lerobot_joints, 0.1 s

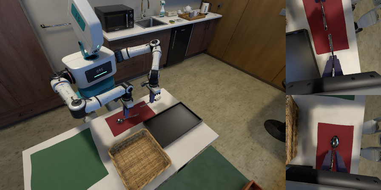R joints 91 8 -92 96 -89 95 13, 393 3 832, -1 -11 -99, -96 27 -3, 17. L joints 115 48 -119 108 -77 76 -52, 441 237 852, 0 0 -100, -96 27 0, 6. Torso joints 270. Base. Camera 912 -386 1651, -49 54 -69, 72 69 3
{"right_j1.pos": 91.0, "right_j2.pos": 8.4, "right_j3.pos": -91.9, "right_j4.pos": 95.5, "right_j5.pos": -89.2, "right_j6.pos": 94.7, "right_j7.pos": 13.0, "right_grip.pos": 13, "left_j1.pos": 114.9, "left_j2.pos": 48.2, "left_j3.pos": -118.8, "left_j4.pos": 107.6, "left_j5.pos": -76.8, "left_j6.pos": 76.4, "left_j7.pos": -51.9, "left_grip.pos": 5, "t1.pos": 270.0, "forward.pos": 0.0, "left.pos": 0.0, "turn_left.pos": 0.0}

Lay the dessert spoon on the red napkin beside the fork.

{"right_j1.pos": 92.0, "right_j2.pos": 18.3, "right_j3.pos": -90.1, "right_j4.pos": 106.1, "right_j5.pos": -88.0, "right_j6.pos": 94.7, "right_j7.pos": 12.4, "right_grip.pos": 18, "left_j1.pos": 114.8, "left_j2.pos": 42.2, "left_j3.pos": -118.5, "left_j4.pos": 109.9, "left_j5.pos": -76.1, "left_j6.pos": 73.9, "left_j7.pos": -44.5, "left_grip.pos": 0, "t1.pos": 269.9, "forward.pos": 0.0, "left.pos": 0.0, "turn_left.pos": 0.0}
